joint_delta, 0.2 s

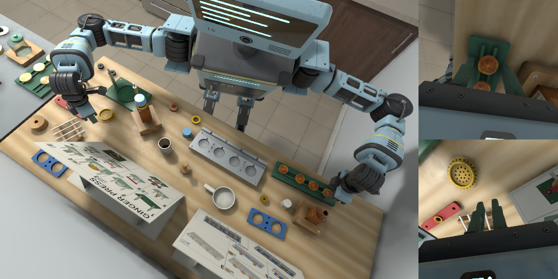R joints 134 95 -95 111 -88 99 -122, 373 -526 102, 0 0 -100, 65 76 0, 15. L joints 115 78 -87 107 88 -89 -80, 453 451 39, 0 0 -100, 95 -31 0, 54. Torso joints 370. Base. Camera 752 -49 888, -45 -1 -89, -19 98 8

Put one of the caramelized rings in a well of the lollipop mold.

L500500500500500500500497 B500500500
